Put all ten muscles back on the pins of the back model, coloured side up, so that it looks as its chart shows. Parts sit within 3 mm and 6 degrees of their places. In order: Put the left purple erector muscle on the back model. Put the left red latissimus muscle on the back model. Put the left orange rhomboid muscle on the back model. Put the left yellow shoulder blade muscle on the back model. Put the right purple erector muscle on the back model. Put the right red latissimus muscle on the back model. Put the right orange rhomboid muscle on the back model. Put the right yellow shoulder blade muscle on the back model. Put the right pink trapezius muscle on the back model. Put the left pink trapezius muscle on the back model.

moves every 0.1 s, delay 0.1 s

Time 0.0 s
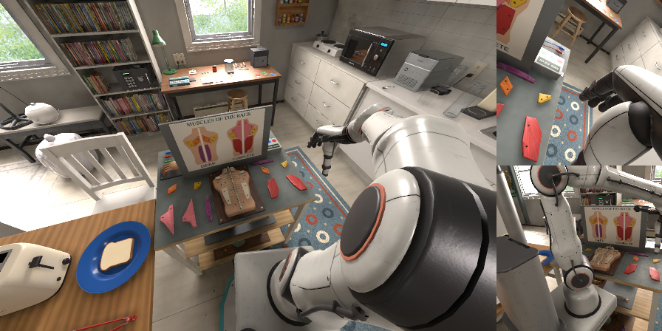C549 R577626373499600500491500600136t521485675i530648677m506649678r482650673l460647646e535530256

hold
B497503506
B488509520
B477516537
R498498497 B468521551
B464524558
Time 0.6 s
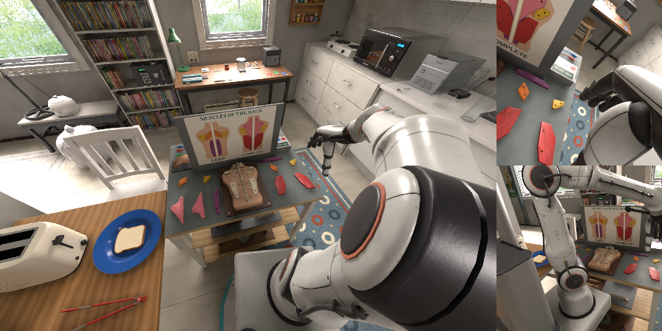C549 R577626373499600500491500600136t521485675i530648677m506649678r482650673l460647646e536530257

B466523554
B473519545
B483512529
hold
hold
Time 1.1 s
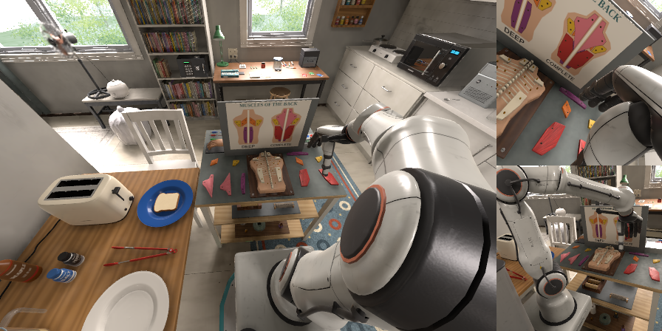C549 R577625373500600500491500600136t521484675i530648677m506649678r482650673l460647646e536530257

hold
hold
hold
R500500499
R500504500e500505500
R500511500e500512500
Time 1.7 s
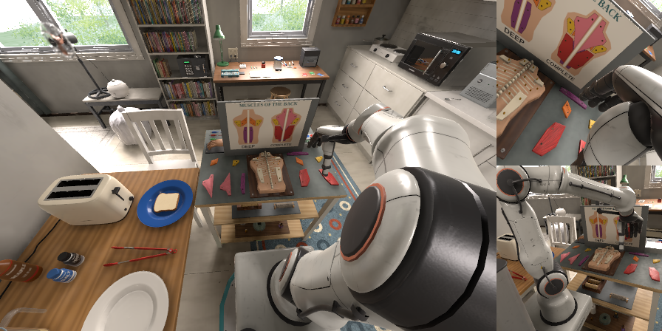C549 R577626373500600500491500600136t521484675i530648677m506649678r482650673l460647646e535531256

R500518500e500518500
R500523499e500521500
R500527499e501521501
R500524500e501521501
R500519500e500520500
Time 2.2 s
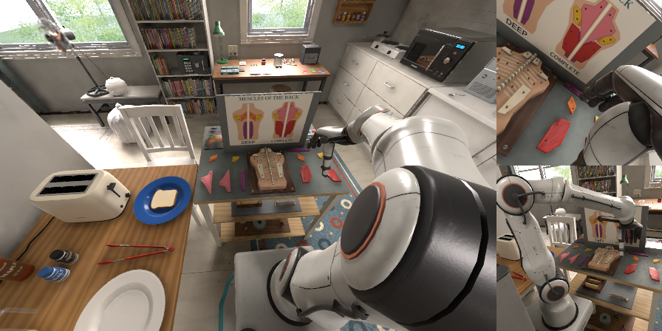C549 R577627373499600500491500600136t521484675i530648677m506649678r482650673l460647646e536530256

R500518500e500520499
R500519500e500520499
R500521500e500521500
R500520500e500521499
R500520499e500521499
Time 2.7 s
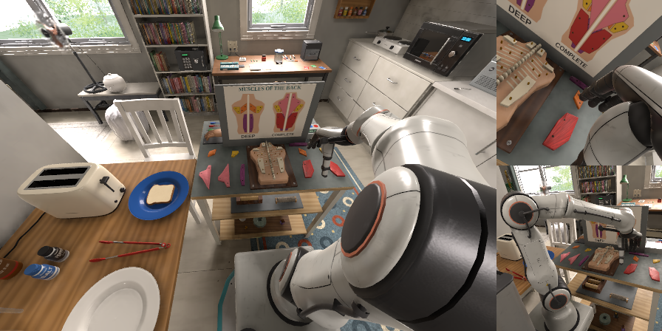C549 R577627373499600500491500600136t521484675i530648677m506649678r482650673l460647646e536530256

R500519499e500521499
R500520500e500521500
R500516500e499521499
R500511500e499517498
hold
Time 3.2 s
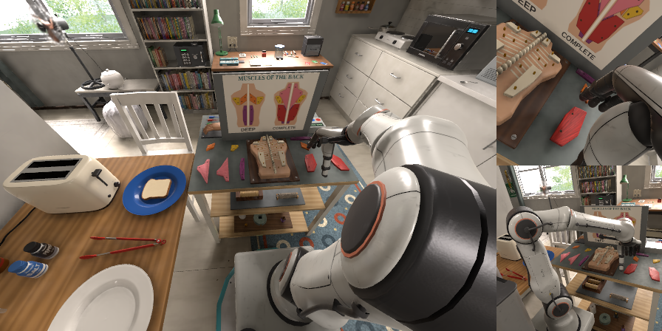C549 R577627373499600500491500600136t521484675i530648677m506649678r482650673l460647646e535530256

hold
hold
hold
hold
hold
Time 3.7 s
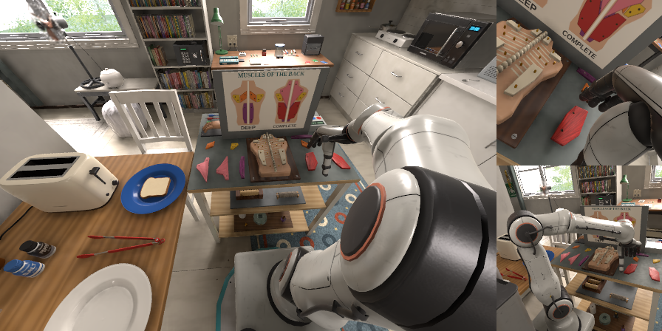C549 R577626373499600500491500600136t521484675i530648677m506649678r482650673l460647646e535530256

Ri498500500m500488500r500497501
Ri496500500m500457491r500465500l501486506
Ri493500499m501426462r501423476l505444506
Ri494500499m503431441r503418439l510414476
Rm505462441r504450425l508430440
Rl504468438
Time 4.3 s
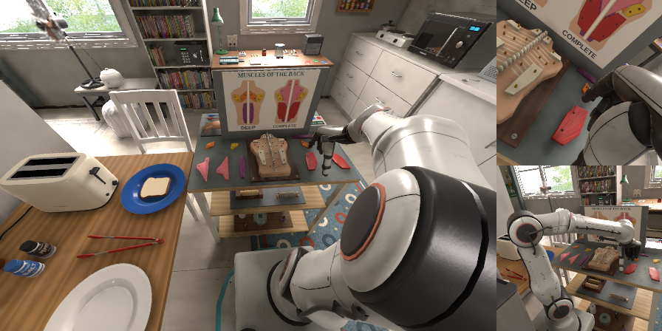C549 R577626373499600500491500600105t521484675i523648676m507573640r483571646l465586649e535530256

Rm500498488l501496464
Rm500499497l500501489
Rr500500498l501501496
hold
hold
hold
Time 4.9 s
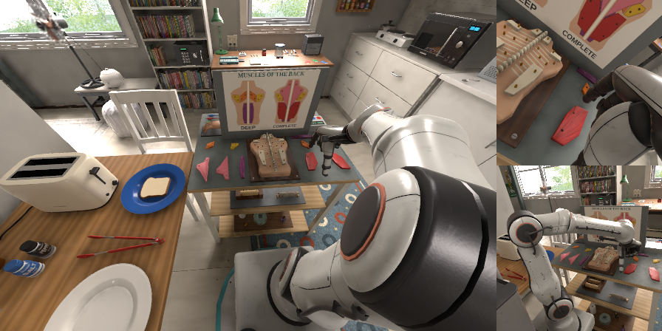C549 R577626373499600500491500600099t521484675i522648676m509562606r486557594l470555585e535530256

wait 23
R500500501500501500500
R500501507500505501500
R501503514500510503500
R503504520500514505500
R503505523501517505500
R503505524502518505500
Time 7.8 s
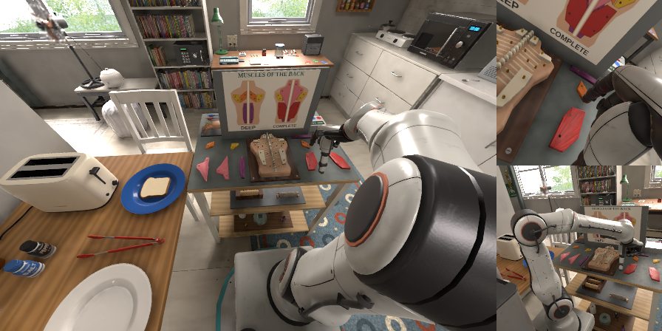C549 R577627380494600500508501600099t521484675i522648676m509562606r486557594l470555585e539530261

R502505525502519505500
R503504525502519504500
R502505524503518504500
R502505524504518504500
R502505524504519504500
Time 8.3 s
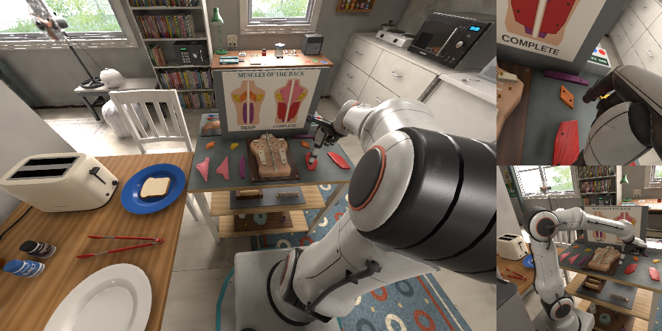C549 R578630393485599505539501592099t521484675i522648676m509562606r486557594l470555585e542530268

R502505524504519504500
R502505524504518504500
R502505523504518503500
R502505523505518503500
R501505523505518503500
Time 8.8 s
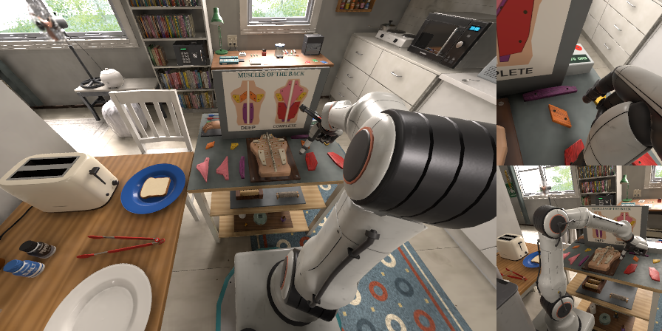C549 R579634408480596518571501571099t521484675i522648676m509562606r486557594l470555585e544532279

R501506523505518502500
R502506523505518502500
R501506524505519502500
R501506524505519502500
R501506523506518501500
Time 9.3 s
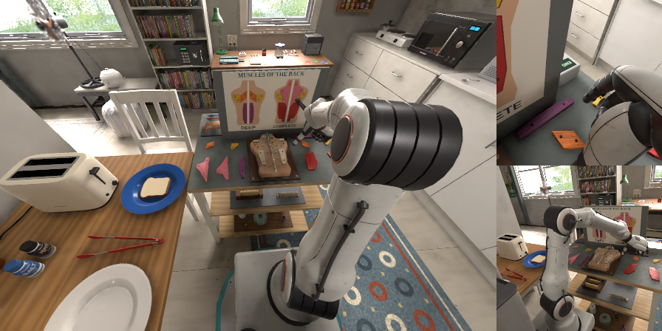C549 R580637420483594531589501546099t521484675i522648676m509562606r486557594l470555585e545534289

R501507523506518501500
R500508523506518500500
R500510521505517500500
R500511518505514500500
R500507510503509500500
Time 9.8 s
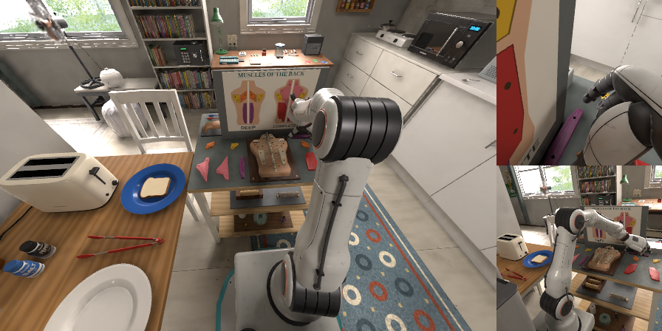C549 R581642434494590544599500513099t521484675i522648676m509562606r486557594l470555585e544540304

R500502503
hold
R500499499
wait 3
R500498498
hold
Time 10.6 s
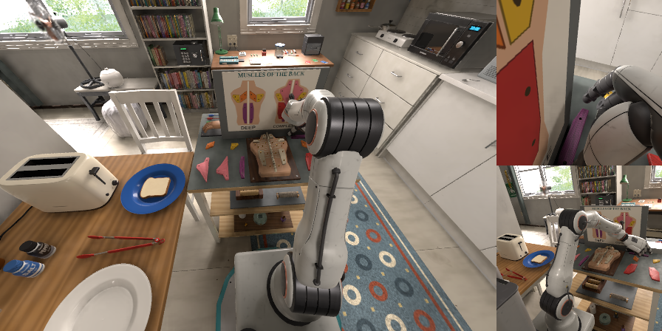C549 R581644437497588547600500505099t521484675i522648676m509562606r486557594l470555585e543543308

hold
hold
hold
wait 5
R500504500
R500509500500501500500
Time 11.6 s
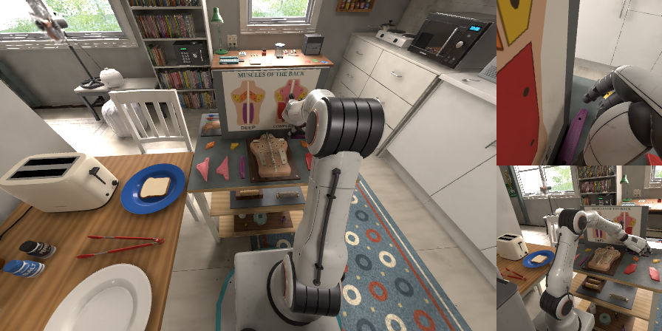C549 R581644437497588547600500505099t521484675i522648676m509562606r486557594l470555585e543543308

R500511499
R500508499
R500505499
R500502499t500503501i499490502
R500501499t500508501i500484502
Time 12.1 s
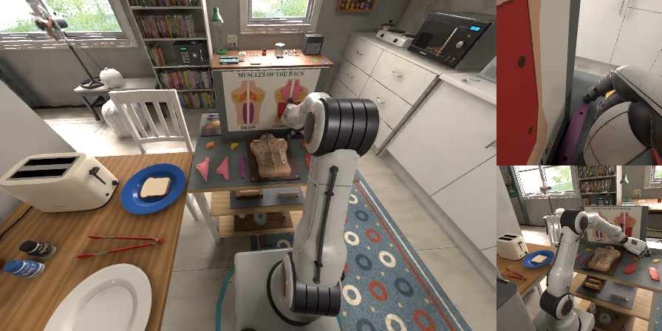C549 R581648437498588547600500505099t521484675i522648676m509562606r486557594l470555585e543544310

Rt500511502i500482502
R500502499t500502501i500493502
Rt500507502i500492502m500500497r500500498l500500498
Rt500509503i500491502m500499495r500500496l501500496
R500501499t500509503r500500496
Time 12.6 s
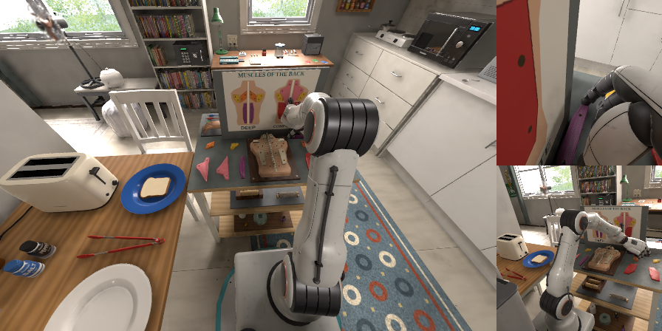C549 R581648437498588547600499504095t522484675i522640678m509562604r486557593l470555584e543544310

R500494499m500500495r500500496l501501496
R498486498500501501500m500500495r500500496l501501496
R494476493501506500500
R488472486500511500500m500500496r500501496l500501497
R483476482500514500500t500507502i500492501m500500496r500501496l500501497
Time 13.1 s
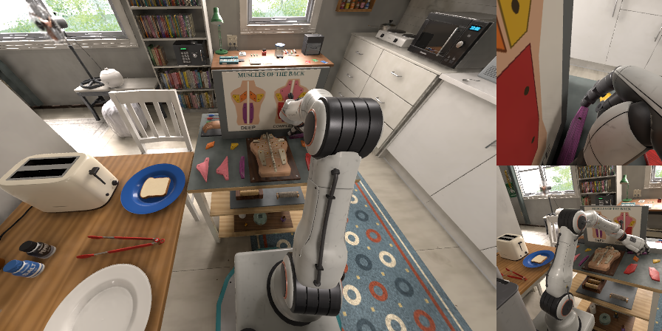C549 R579639434502588547600500496083t522492677i522632679m509561596r486557586l470557578e541542306

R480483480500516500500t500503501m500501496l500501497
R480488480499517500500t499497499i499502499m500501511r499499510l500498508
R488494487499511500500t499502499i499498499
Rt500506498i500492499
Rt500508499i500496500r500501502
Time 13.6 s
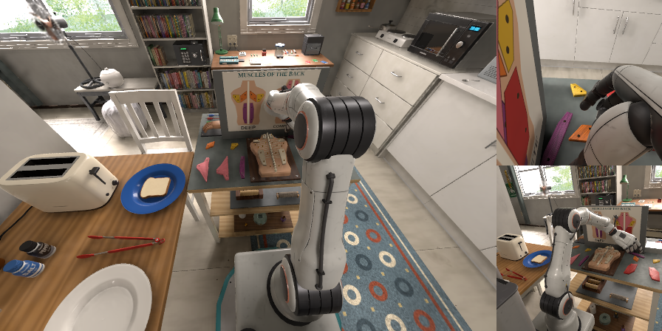C549 R572634426512588546597500474079t521495677i521629678m509562604r486556593l469555584e537541305

Rt500509499i500495500
Rt500511500
Rt500503500i500494500m500500499r500500499
R500499499t500501500i500503500m500499500r500500501
R496496497500497500500t500493500i500510500r500500501
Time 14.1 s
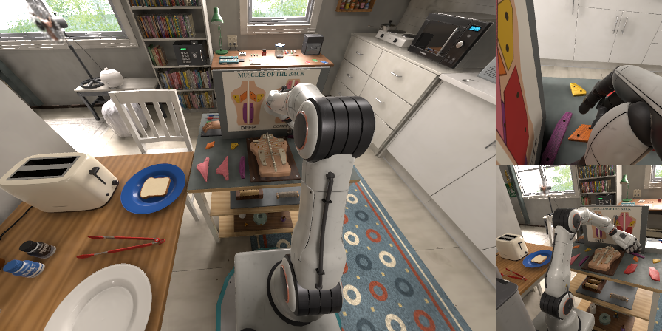C549 R572634426512588545597500474064t522507677i521621678m509562605r486557593l469555584e537541305

R491491493499493500500t500489500i500516500m500500501
R489490491498491500500t500485500i500517500
R489492491497491501500t500485499i500514499
R488495491497491501500t500489499i500510498
R488496491498491501500t500494499
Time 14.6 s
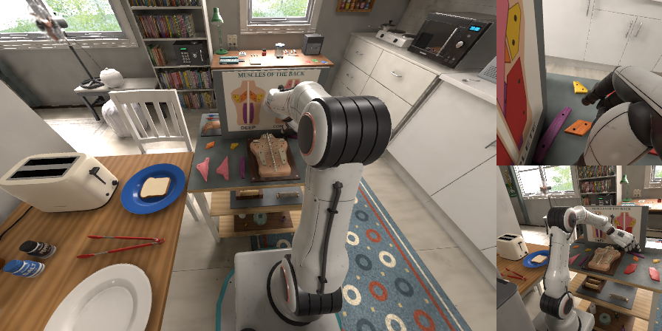C549 R565631422505590543599500490096t521486676i521646677m509562606r486557594l469555584e537537297

R488496491498491500500
R488496491497491500500
R487497492497490500500
R488498492498490500500
R488498491498491500500
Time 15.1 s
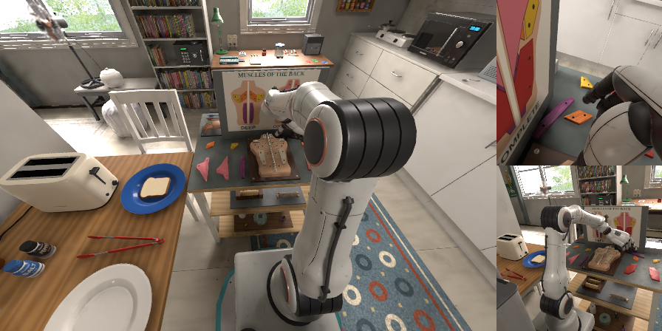C549 R559630418498592540600499506099t521484675i521647677m509562606r486557594l469555584e537535291

R488497491497491500500
R488497491497491500500
R488498492498490501500
R488498492498490500500
R488498492497491500500
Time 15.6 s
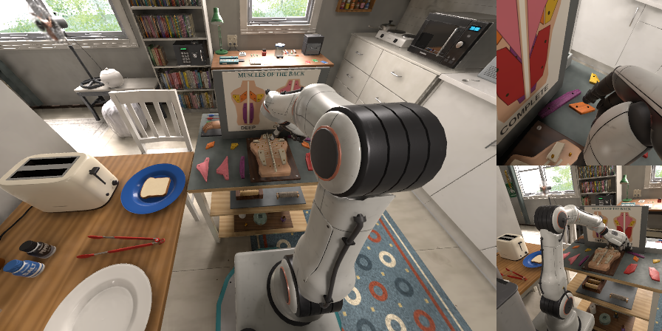C549 R552629414492593535597500524099t521484675i521647677m509562606r486557594l469555584e537533284

R487498491497491500500
R488498492498491500500
R488499492498490499500
R488499492497490499500
R487499492498491500500
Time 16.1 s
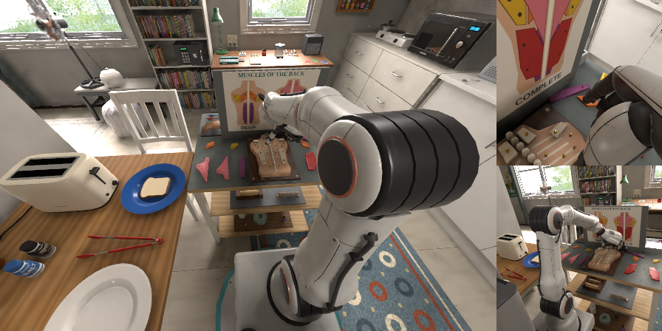C549 R544629409488595528591499541099t521484675i521647677m509562606r486557594l469555584e537531278

R487498491498491500500
R488498491498491499500
R488498492498490499500
R487500492497490499500
R487499492498491499500
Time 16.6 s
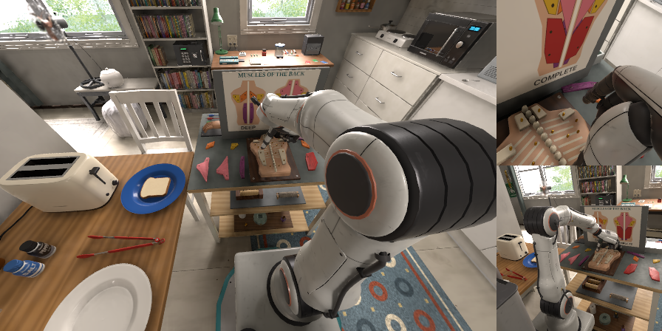C549 R536629404485597521581500558099t521484675i521647677m509562606r486557594l469555584e538531272

R487499492498491499500
R487499492498491499500
R487500492498491499500
R487499492498490499500
R488499492498490499500
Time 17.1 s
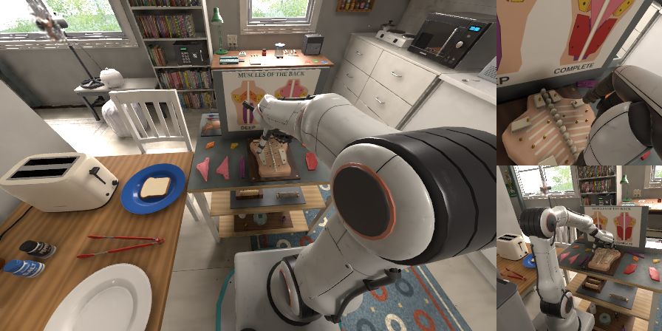C549 R529629400485598515571500570099t521484675i521647677m509562606r486557594l469555584e538530269

R488500492498491499500
R487500492498491498500
R487499492499491498500
R487500492499491499500
R487501491498490499500
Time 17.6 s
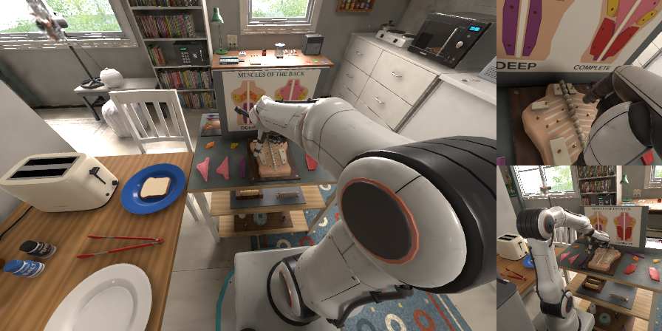C549 R522629395487599510557499582099t521484675i521647677m509562606r486557594l469555584e539530265

R487501491498490499500
R487500492499491499500
R487501492499491498500
R487502492499491498500
R487502492499490498500
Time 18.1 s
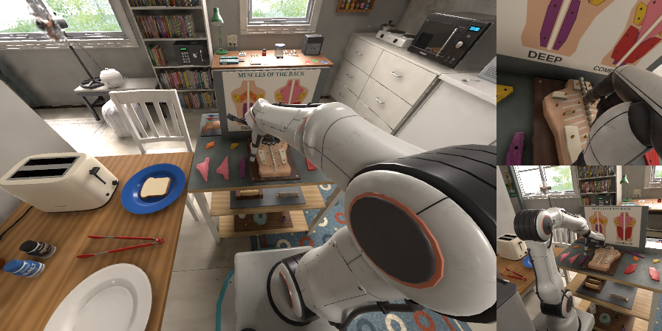C549 R515630391490599505542500591099t521484675i521647677m509562606r486557594l469555584e540530262

R487502492499490498500
R487502492499491499500
R487503492499491499500
R486504492499491498500
R486504491499491498500
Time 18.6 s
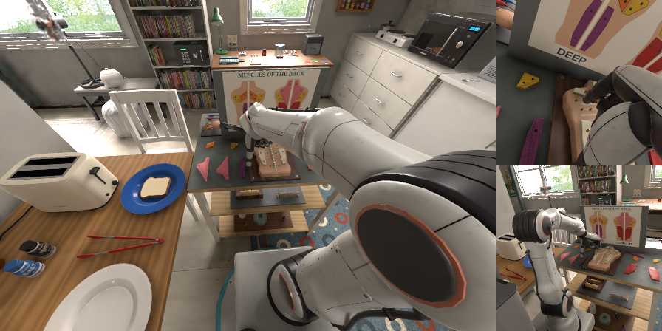C549 R507632386494600502523500597099t521484675i521647677m509562606r486557594l469555584e540530261

R487506491499490498500
R487508492500491498500
R491506494500494499500
hold
hold
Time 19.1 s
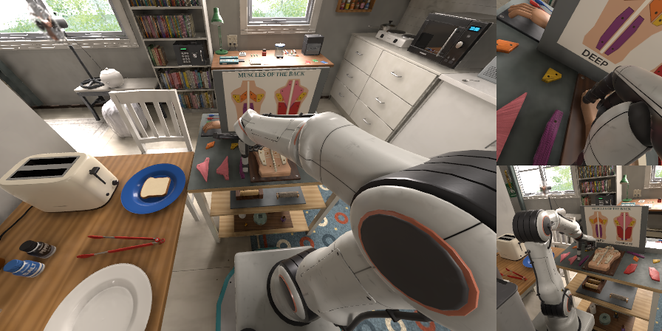C549 R502635382497600501510500600099t521484675i521647677m509562606r486557594l469555584e541530260

hold
R500500500
hold
hold
R495503496500496499500
R489509493500492498500
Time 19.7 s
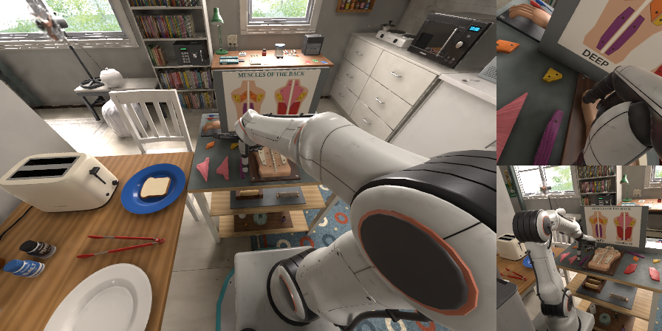C549 R501635382497600501509500600099t521484675i521647677m509562606r486557594l469555584e540530260

R488518492500491498500
R490523493499493499500
R495516496499496500500
hold
R501499499
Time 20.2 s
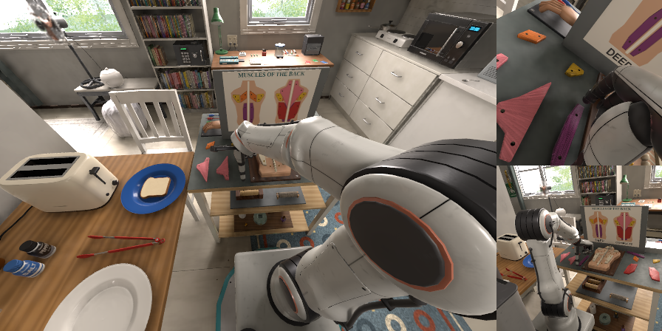C549 R496643379500600499497501600099t521484675i521647677m509562606r486557594l469555584e539530263

hold
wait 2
R501500500
R502500500
hold
hold
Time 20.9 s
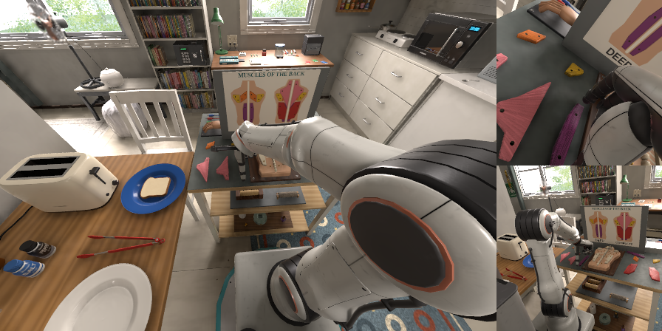C549 R497643379500600499497501600099t521484675i521647677m509562606r486557594l469555584e539530263

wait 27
R499500503501501499500
R498501505
R499504503
R500507501
R501509499
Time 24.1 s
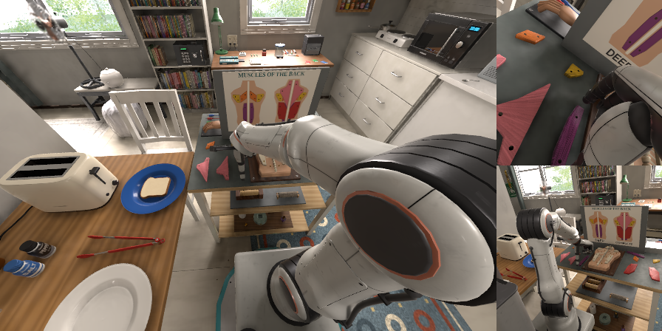C549 R496644381501600500498500600099t521484675i521647677m509562606r486557594l469555584e539530265

R501509499
R501506500
Rt500507501i500497501
Rt500513501i500492501
R500501499t500516501i500488501
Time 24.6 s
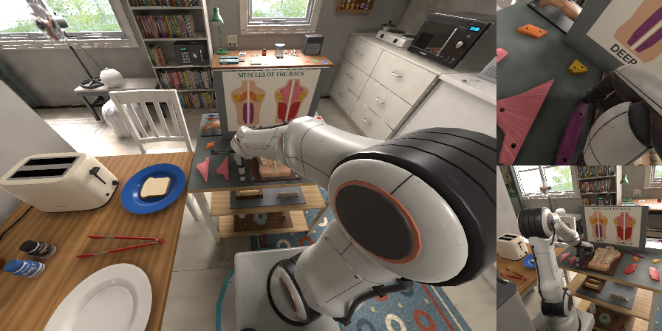C549 R496648381500600500498500600098t521485675i521647677m509562606r486557594l469555584e538530267

Rt500504502i500498501m500500499r500500499
Rt500506503i501494502m500500497r500500497l501501498
Rt501507502i501493502m500499495r500500496l501501496
Ri500492502m500500495r500500496
R502498499i500493502m500500495r500500496l501501496
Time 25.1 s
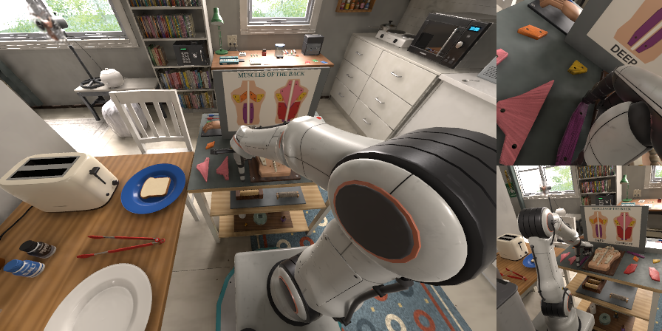C549 R496648381500600500498500600093t521489677i522645677m509562603r486557592l470556582e538530267

R502491499t501508502m500500495r500500496l501501497
R503482500m500500496r500501496l500501497
R505473501m500500496r500501496l500501497
R513469501m500500496r500501496l500501497
R524469502500499500500
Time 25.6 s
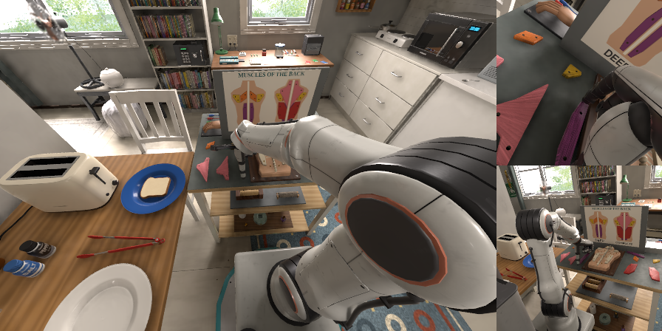C549 R497641381500600500498500600093t522490677i521646677m509562595r486558586l470558577e539530263

R534475503499498500500t500507501m500501497r500502498l500501498
R541485503499497500500
R543493504500497500500r499502498
R544499504500498500500
R538504503500498499500
